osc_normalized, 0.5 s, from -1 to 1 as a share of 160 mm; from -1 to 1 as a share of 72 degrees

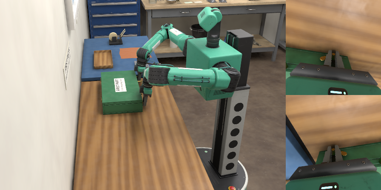R 404 -404 29, 16 -2 -99, 13 99 0, 12. L 447 -84 29, 16 -3 -99, 14 99 0, 12. Base. Camera 912 1648 1064, -22 -85 -48, -97 26 -1

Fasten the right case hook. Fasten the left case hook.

[0.004, 0.083, 0.172, 0.000, 0.000, 0.000, 0.85, -0.010, -0.083, 0.178, 0.000, 0.000, 0.000, 0.85, 0.000, 0.000, 0.000]
